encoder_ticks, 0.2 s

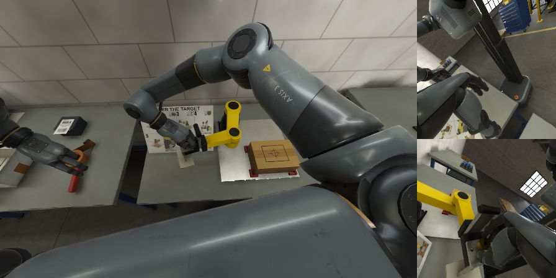R joints 100 13 -112 67 -59 100 12, 427 12 325, 1 -12 -99, -61 -79 9, 29, tips 16 24 123, 26 69 124, 6 69 124, -13 40 65. L joints 45 99 -59 100 135 -87 -114, 397 422 353, -2 -1 -100, 51 86 -2, 77, tips 17 0 124, 28 -93 125, 6 -93 125, -13 -41 66. Torso joints 823. Base. Head -13 58. Camera 118 -15 823, 52 -12 -85, -22 -98 0
3187,2194,778,2811,1374,3189,2185,29,16,24,123,26,69,124,6,69,124,-13,40,65,2555,3172,1373,3190,3579,1063,753,77,17,0,124,28,-93,125,6,-93,125,-13,-41,66,823,0,0,2048,1904,2709

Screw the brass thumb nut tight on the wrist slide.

3216,2179,774,2850,1304,3191,2071,29,17,24,123,26,69,124,6,69,124,-13,40,66,2556,3172,1373,3191,3579,1063,755,77,17,0,124,28,-94,125,6,-94,125,-13,-41,66,823,0,0,2048,1904,2709
